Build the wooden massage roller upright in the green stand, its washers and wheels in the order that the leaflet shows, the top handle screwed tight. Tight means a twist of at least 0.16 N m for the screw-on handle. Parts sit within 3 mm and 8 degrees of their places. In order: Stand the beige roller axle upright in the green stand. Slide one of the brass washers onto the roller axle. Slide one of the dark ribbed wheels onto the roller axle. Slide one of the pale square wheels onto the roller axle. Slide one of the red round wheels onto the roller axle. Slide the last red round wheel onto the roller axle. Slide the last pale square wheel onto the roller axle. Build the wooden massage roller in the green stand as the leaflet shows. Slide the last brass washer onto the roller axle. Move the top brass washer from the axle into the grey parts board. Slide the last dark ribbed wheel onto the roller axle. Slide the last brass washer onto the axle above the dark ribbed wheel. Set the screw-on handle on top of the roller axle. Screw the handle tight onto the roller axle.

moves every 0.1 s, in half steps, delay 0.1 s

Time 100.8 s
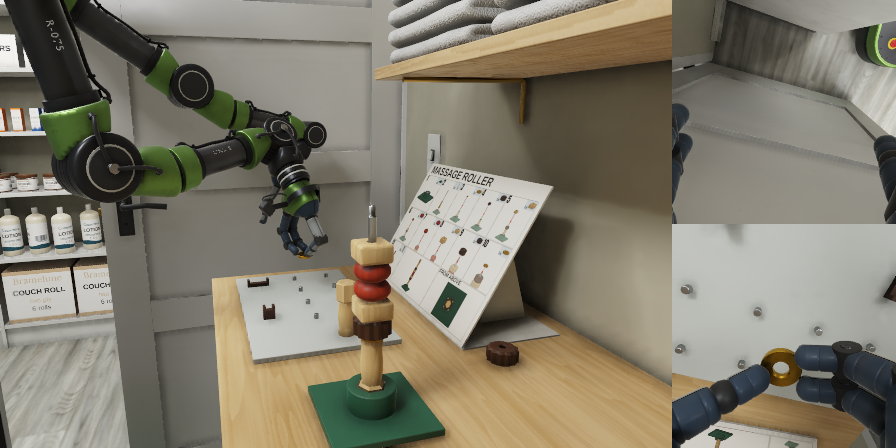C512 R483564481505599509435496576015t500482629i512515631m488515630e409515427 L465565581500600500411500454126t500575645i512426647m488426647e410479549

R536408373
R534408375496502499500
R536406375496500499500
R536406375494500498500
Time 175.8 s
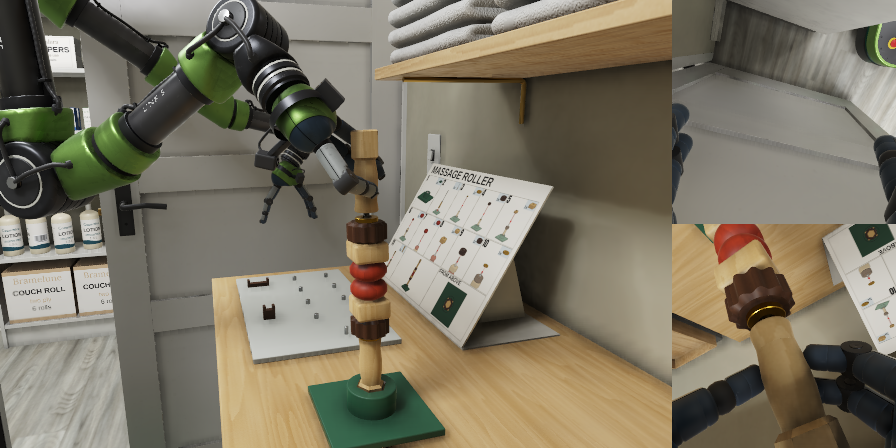C512 R511519390570571506518475595021t500481628i512520630m488518629e400517413 L465565581500600500411500454126t500575645i512426647m488426647e411478549

R498494501498570499500
R498494501499536502500
hold
hold
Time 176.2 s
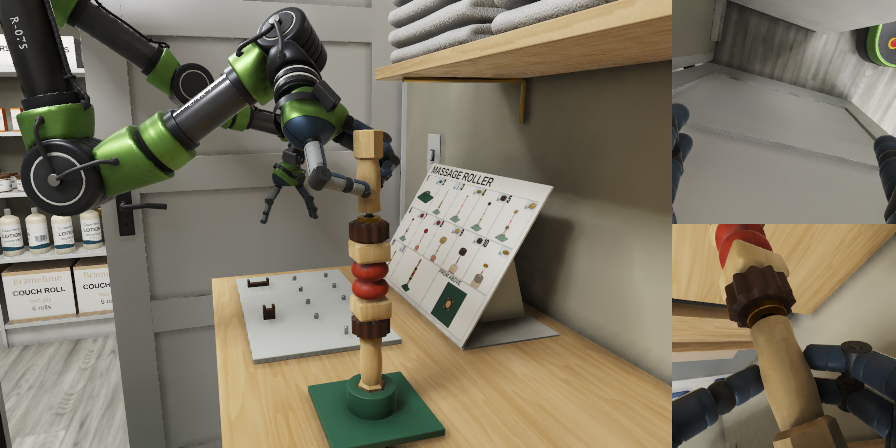C512 R512518389565570471560476576021t500481628i512520630m488518630e409516414 L466565581500600500411500454126t500575645i512426647m488426647e410479549

R496496501500500500500
hold
R498496501
hold
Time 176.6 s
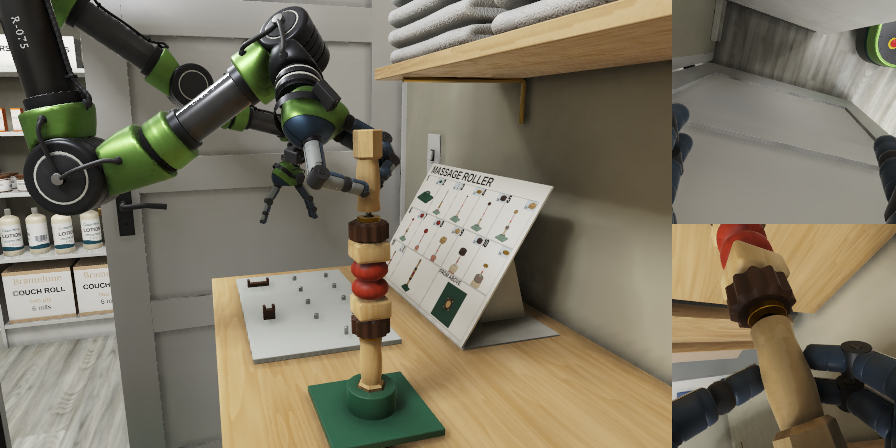C512 R511518389564571470561476575021t500481628i512520630m488517630e410516414 L466565581500600500411500454126t500575645i512426647m488426647e410479549

hold
hold
R496494499
Rt500505498i500493497
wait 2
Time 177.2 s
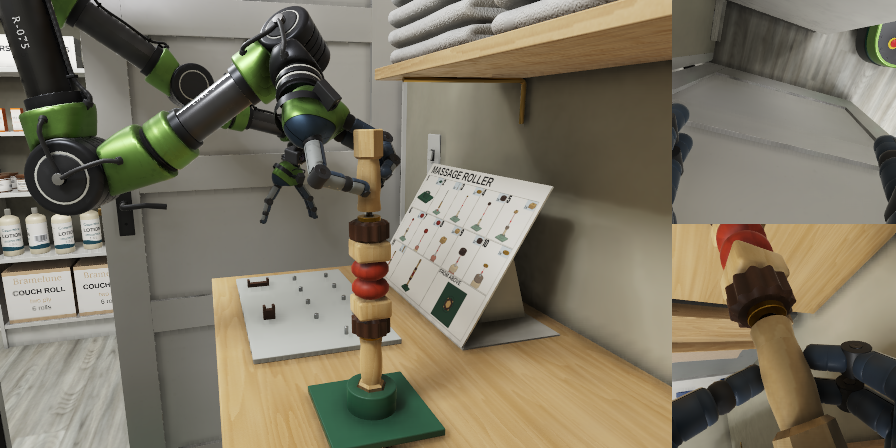C512 R511518388564571471561476575021t500481629i512520630m488517630e410516414 L466565581500600500411500454126t500575645i512426647m488426647e410479549

hold
R498496499500494500500t500503499i500497499m500499500
R498498499500480500500t500500499i500499500m500501500
R496498499500446500500t500499500i500501500m500502500
R496498501502408501500t500497500i500503500m500503500
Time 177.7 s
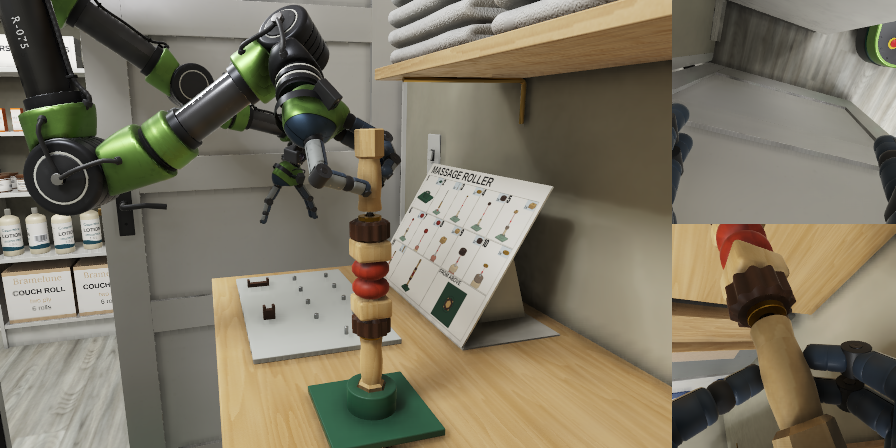C512 R512518388565571473558476578022t500480629i512520631m488518630e409516414 L466565581500600500411500454126t500575645i512426647m488426647e410479549

R494498500502382501500
R494498500501368498500
R494498498501364496500
R497498497501362496500
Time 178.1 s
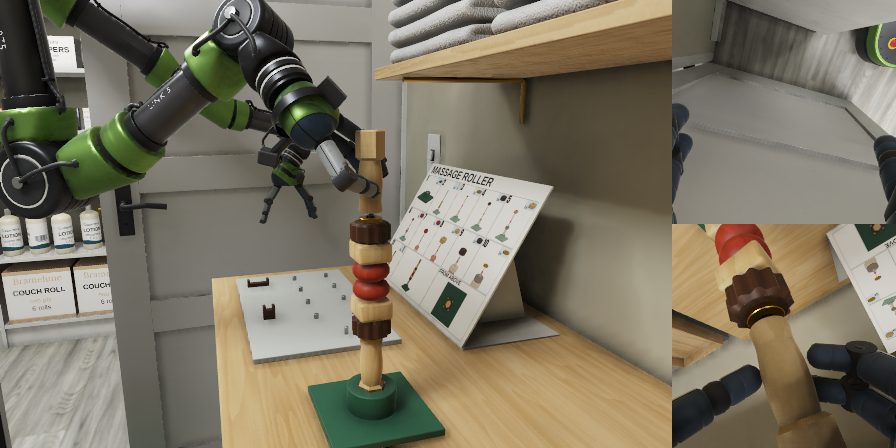C512 R512518390567572517502475597027t500477629i512523631m488521630e401516413 L465565581500600500411500454126t500575645i512426647m488426647e410479549

R499496496501362496500
R500494494500362494500
R498494493501362496500
R495494495501370496500
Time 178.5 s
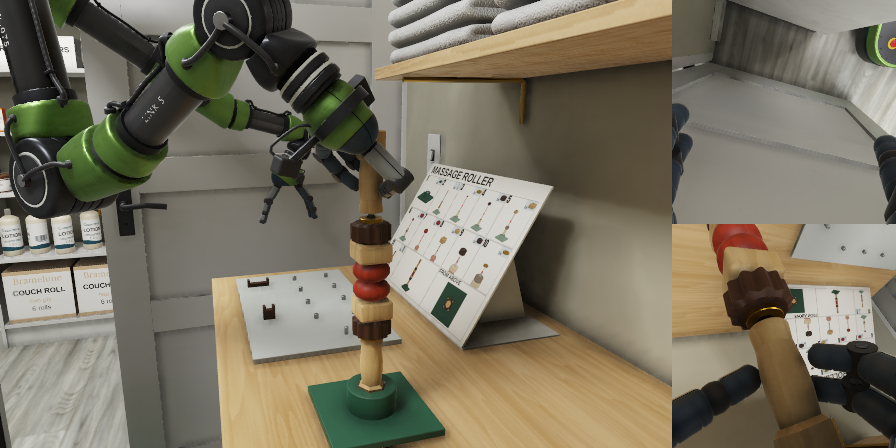C512 R511518391533571562430474567028t500477629i512523631m488521630e413515404 L466565581500600500411500454126t500575645i512426647m488426647e411478549

R495492496501408496500
R496494499501452496500
hold
Rm500500499
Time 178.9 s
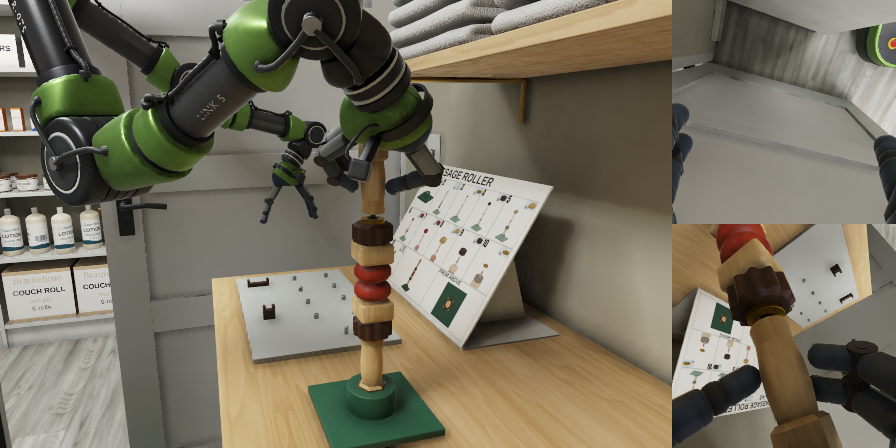C512 R510518390493570571404476515028t500477629i512523631m488521630e428509394 L466565580500600500411500454126t500575645i512426647m488426647e410478549

hold
hold
hold
R498500499
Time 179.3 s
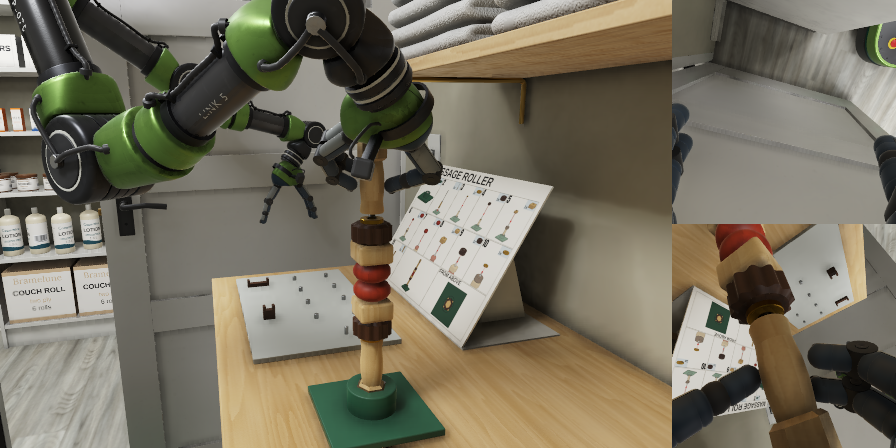C512 R510517391493570571404476514028t500477629i512523631m488521629e429509394 L465565581500600500411500454126t500575645i512426647m488426647e410479549

R498502501
hold
hold
hold
